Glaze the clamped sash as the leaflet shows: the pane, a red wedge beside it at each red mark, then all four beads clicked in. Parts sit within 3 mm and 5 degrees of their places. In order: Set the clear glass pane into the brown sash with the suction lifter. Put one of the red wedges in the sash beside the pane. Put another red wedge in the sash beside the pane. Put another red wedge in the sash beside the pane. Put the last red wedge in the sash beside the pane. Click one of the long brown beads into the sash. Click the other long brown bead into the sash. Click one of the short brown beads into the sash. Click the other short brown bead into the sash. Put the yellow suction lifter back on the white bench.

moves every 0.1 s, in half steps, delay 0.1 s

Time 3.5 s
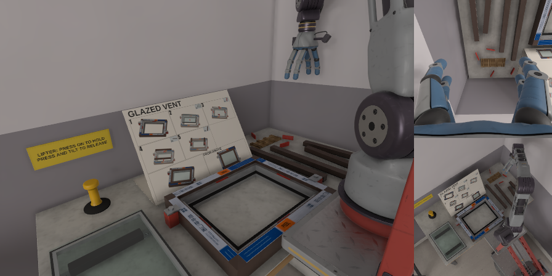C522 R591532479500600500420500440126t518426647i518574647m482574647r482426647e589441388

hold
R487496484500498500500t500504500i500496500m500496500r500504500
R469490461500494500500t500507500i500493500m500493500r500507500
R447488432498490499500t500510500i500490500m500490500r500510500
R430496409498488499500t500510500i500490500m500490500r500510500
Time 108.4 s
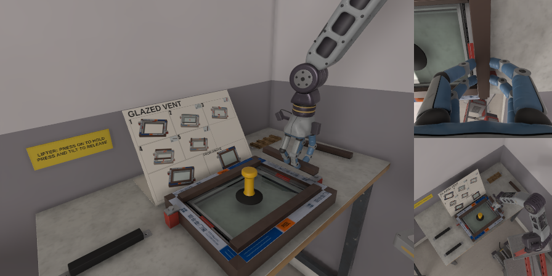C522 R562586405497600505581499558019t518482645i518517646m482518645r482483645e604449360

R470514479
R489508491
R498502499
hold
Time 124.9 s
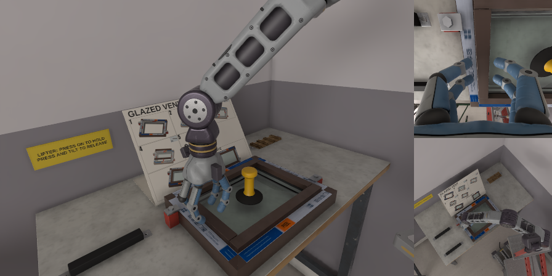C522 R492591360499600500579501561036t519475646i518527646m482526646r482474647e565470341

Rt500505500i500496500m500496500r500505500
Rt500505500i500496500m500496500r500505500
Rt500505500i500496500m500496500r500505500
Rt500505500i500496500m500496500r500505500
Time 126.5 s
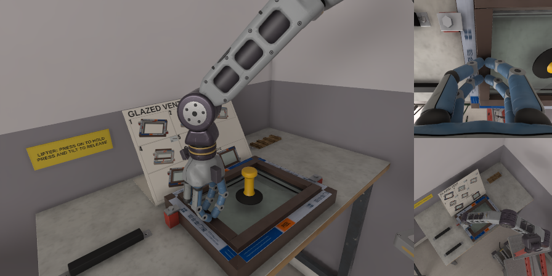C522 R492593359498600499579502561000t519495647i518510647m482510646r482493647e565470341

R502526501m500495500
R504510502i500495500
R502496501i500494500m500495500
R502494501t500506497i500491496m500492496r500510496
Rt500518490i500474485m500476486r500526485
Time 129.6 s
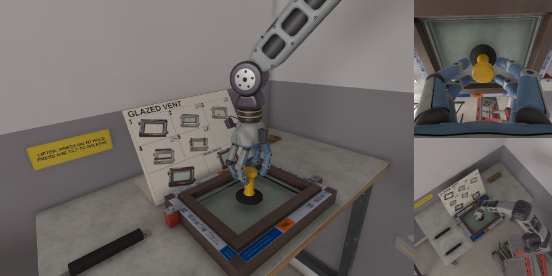C522 R522583382500600500580500560046t519469646i518531647m482531646r482469646e585456351

R500518500t500505500i500494500m500496500r500504500
R500508500t500504500i500494500m500496500r500504500
Rt500504500i500495500m500496500r500504500
Rt500504500i500494500m500496500r500504500
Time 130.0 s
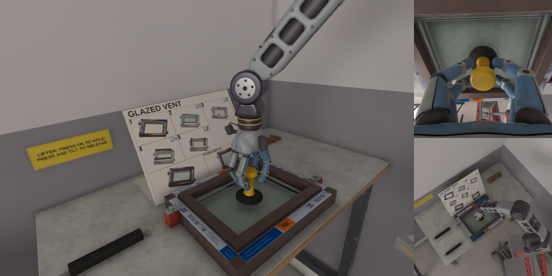C522 R522587382500600500580500560034t519475646i518525647m482526646r482473646e583458352

Rt500504500i500494500m500496500r500504500
Rt500504500i500494499m500496500r500504500
Rt500504500i500494499m500496500r500504500
Rt500504500i500495500m500496500r500504500
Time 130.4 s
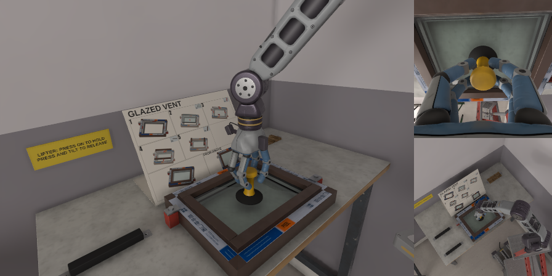C522 R522587382500600500580500560021t519481646i518517646m482521646r482479646e583457352

Rt500504500i500496500m500496500r500504500
Rt500504500i500496500m500496500r500504500
Rt500504500i500495500m500496500r500504500
Rt500504500m500496500r500504500
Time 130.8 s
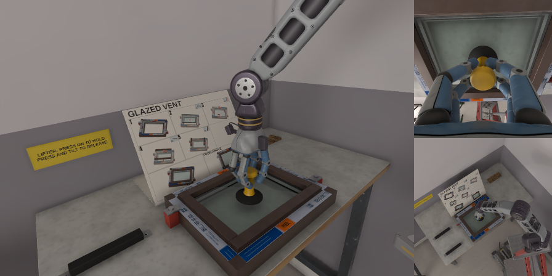C522 R522587382500600500580500560011t519486646i518512646m482517646r482483646e583457352

Rt500504500i500496500m500496500r500504500
Rt500504500i500495500m500496500r500504500
Rt500499500i500495500m500496500r500504500
Rt500499500i500495500m500496500r500504500
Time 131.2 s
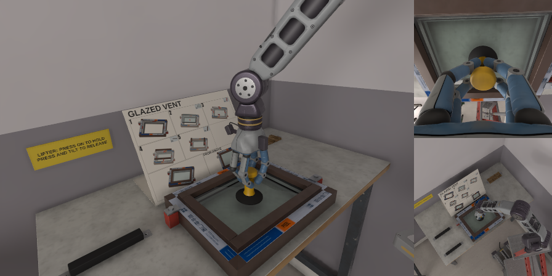C522 R522587382500600500580500560003t519490647i518508647m482512646r482488646e583457352

Rm500496500r500504500
R499502497504500495500m500496500r500504500
R493504495510500487500m500496500r500504500
R491504492516500478500m500496500r500505500
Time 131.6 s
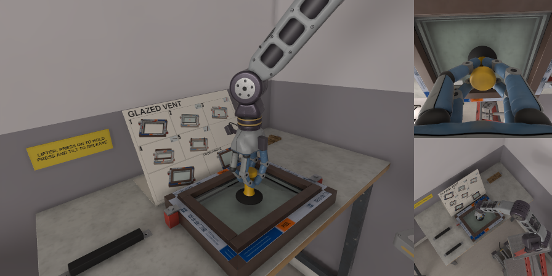C522 R522587382502600502580497560002t519488647i518506648m482508647r482492646e582458351

R487504490519500476500t500512495i500481490m500484492r500515492
R485504489519500476500t500523488i500465477m500469479r500530480
R483504488518500477500t500529481i500455464m500459467r500538468
R481502488518500477500t500523484i500456466m500460469r500537471
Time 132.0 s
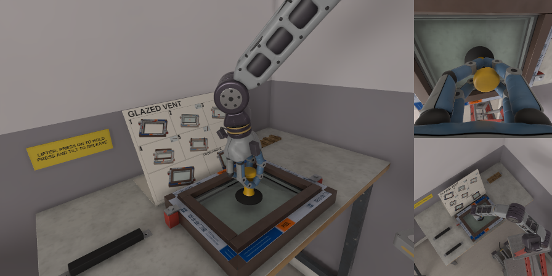C522 R521587381519597513578477558000t519496643i518506647m482506646r482496645e576462348

R479502487517500481500t499522485
R479502487513500486500
hold
R487498490500498500500
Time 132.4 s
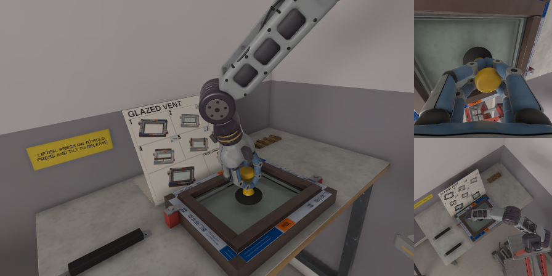C522 R520587381530593522575463555000t519498642i518507646m482507645r482497644e570466345

R492490494497498507500
R493488495497500507500
R502494501498500504500t500519488i500459469m500463473r500533475
Rt500514492i500466478m500470481r500526483
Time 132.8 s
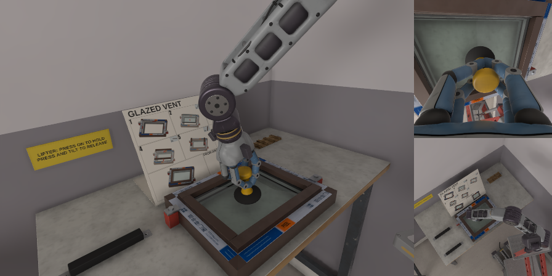C522 R519586379526594520576467556000t518497642i518505647m482506645r482497644e571465344

hold
R500498500
hold
hold
R508476506492500508500
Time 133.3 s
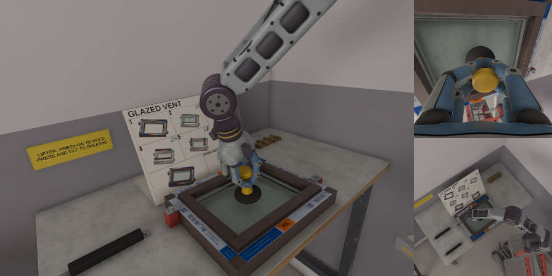C522 R519585380526594520576467556000t519496643i518505647m482506646r482496644e571464345

R515454511487500516500
R520444515485500520500t500517490i500465476m500468479r500529481
R515454511487500516500
R510470507492500509500t500519488i500462472m500465475r500532477
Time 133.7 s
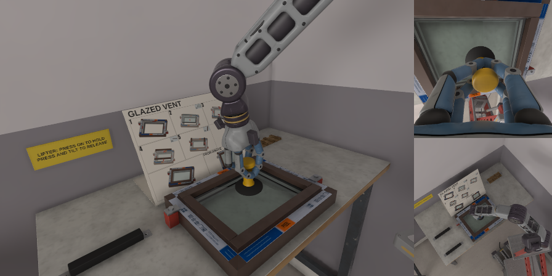C522 R521578381517598514578478558000t519496643i518505647m482506645r482496644e579458346

Rt499522486i500459467m500462471r500535473
Rt499523485i500457465m500460469r500537471
Ri500457466m500461470
hold
B504501503
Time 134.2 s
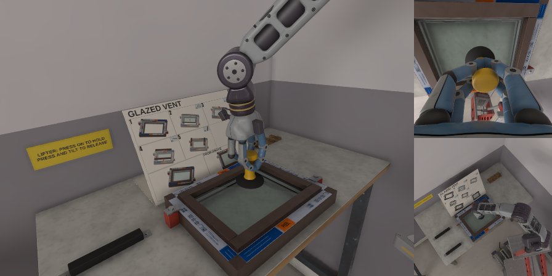C522 R522575382513599510579483559000t519496643i518505647m482505645r482496644e583455346

B513506513
R499500502 B528513528
B542518541
B552521550
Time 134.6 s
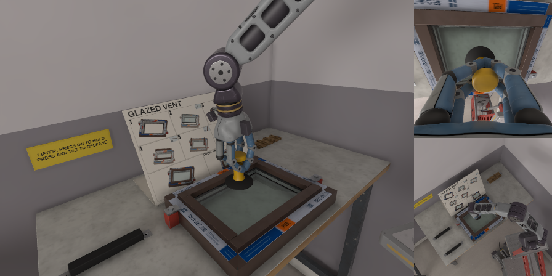C522 R511575381513599511576483563000t519496643i518504647m482505645r482496644e577455348

B557522555
B557519555
B552515549
Rt500523485 B541510538
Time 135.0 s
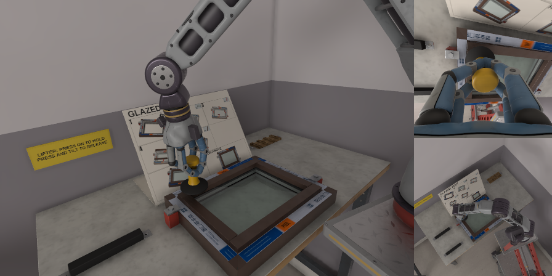C522 R481575378511599513566483574000t519496643i518504647m482505645r482496644e551455355

B526506525
B511502511
hold
hold
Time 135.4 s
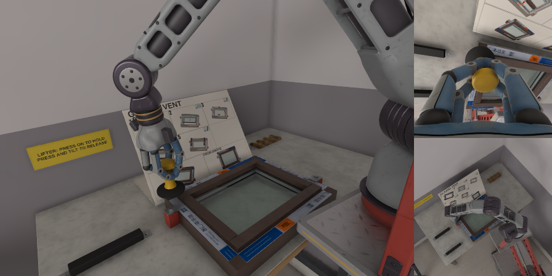C522 R469575376511599513561483578000t519496643i518504647m482505645r482496644e537455358

hold
hold
hold
R475496492500484500500
R444494485500466500500
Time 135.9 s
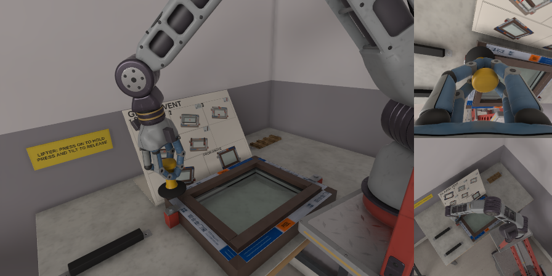C522 R470575376510599513561483577000t519496643i518504647m482505645r482496644e538455358

R405506488500454500500
R382520497500450500500
R369532511500448500500
R370532525499448502500
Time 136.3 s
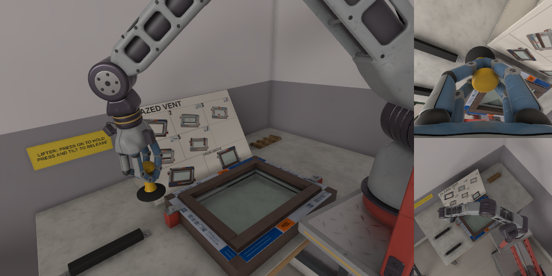C522 R453576374507599515537483591000t519496643i518504647m482505645r482496644e528463356

R371534536499448502500
R375532544499446502500
R383532550501446503500
R397532552501446503500
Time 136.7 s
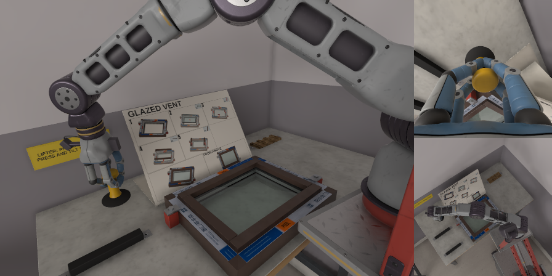C522 R430582379502599516506484598000t519496643i518504647m482505645r482496644e512483360

R422532541501452503500
R445530531500460500500
R471524518500474500500
R488524508499488502500
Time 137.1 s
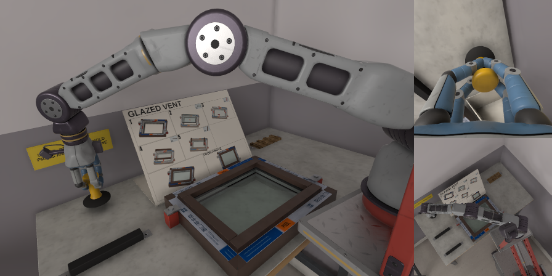C522 R410589389495599515469484594000t519496643i518504647m482505645r482496644e503502365

R497522501501496503500
R500522500
R500514500
R500504500
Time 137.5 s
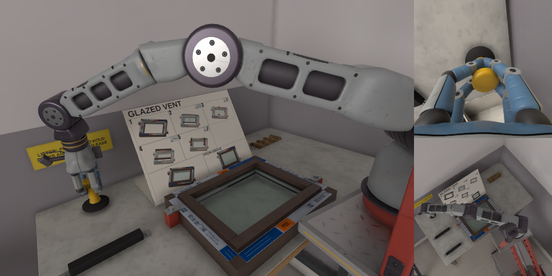C522 R408594390494599515463483592000t519496643i518504647m482505645r482496644e502506365

hold
hold
hold
Rt500512494i500475486m500478488r500521488
Rt500499500i500499500m500499500r500501500
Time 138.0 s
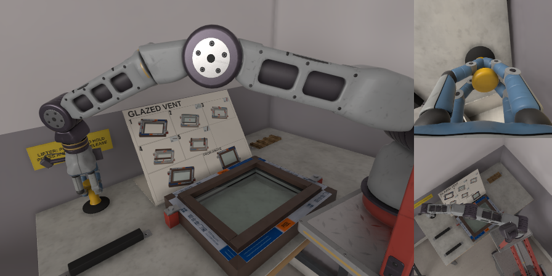C522 R408595390494599515464483592000t519496643i518505647m482506645r482496644e502506365

Ri500501500m500501500r500499500
hold
Rt500500499i500500499m500500499r500500499
Ri500500499m500500499r500500499
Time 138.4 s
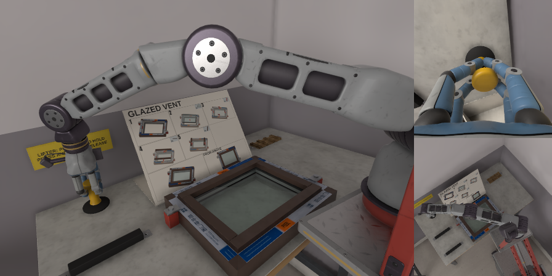C522 R408595390494599515464483592000t519494643i518507648m482508646r482494645e502506365

Rt500495500i500503499m500504499r500496499
Rt499487502i500511499m500509500r500488500
Rt499480503i500518499m500513501r500482501
Rt499476502i500517500m500514501r500478501
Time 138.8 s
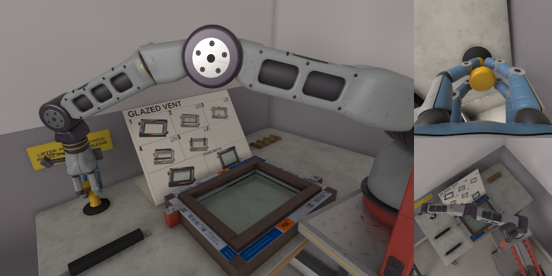C522 R408595390494599516464483592011t519485644i518513646m482513645r482487645e502506365

Rt500479501i500514500m500514501r500480501
Rt500490501i500510501m500512501r500489501
Rt500499500i500506500m500508500r500497500
Rt500504500r500501500
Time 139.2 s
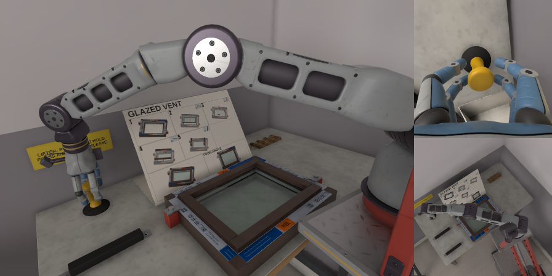C522 R408595390494599516464483592051t518463646i518530647m482529647r482466646e502506365

Rt500504500
Ri500501500m500501500
hold
hold
R500472500t500498500i500503500m500503500r500498500
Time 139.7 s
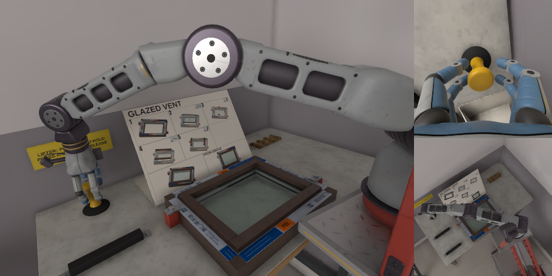C522 R408595390494599516464483592048t518468646i518532647m482532647r482468646e502506365

R500440500t500494500i500506500m500506500r500495500
R501414498t500491500i500509500m500509500r500491500
R508412491496500498500t500491500i500509500m500509500r500491500
R529414462493500497500
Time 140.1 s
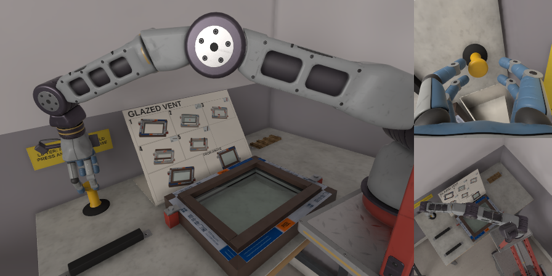C522 R408583389494599515463483592061t518461646i518538647m482538647r482462646e504502365

R551420432491500496500
R564426412491500496500
R570430408491500496500
R570432408491500496500
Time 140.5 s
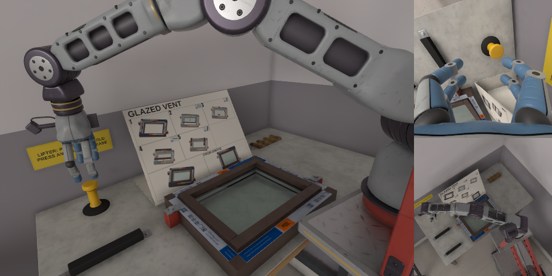C522 R419567376496599509463490592070t518457646i518543647m482542647r482458646e511484360

R569432410489500495500
R561440419490500493500
R551450431492500494500
R539470449493500495500
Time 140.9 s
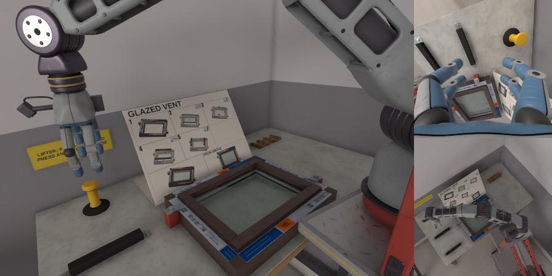C522 R432554358498600503463496593070t518457646i518543647m482542647r482457646e524468353

R528486464493500497500
R514498482
hold
hold
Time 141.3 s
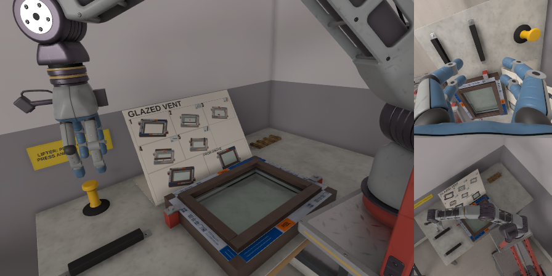C522 R437551352500600500463500593070t518457646i518543647m482542647r482457646e529463350

hold
hold
hold
hold
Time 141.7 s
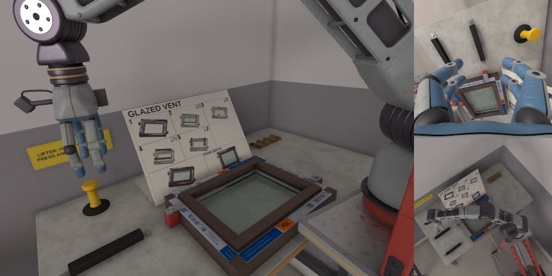C522 R437551352500600500463500593070t518457646i518543647m482542647r482457646e528463350

hold
hold
hold
hold
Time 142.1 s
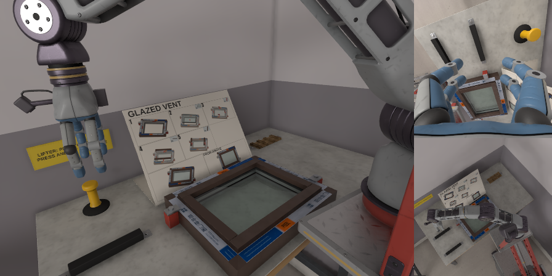C522 R437551352500600500463500593070t518457646i518543647m482542647r482457646e528463350

done
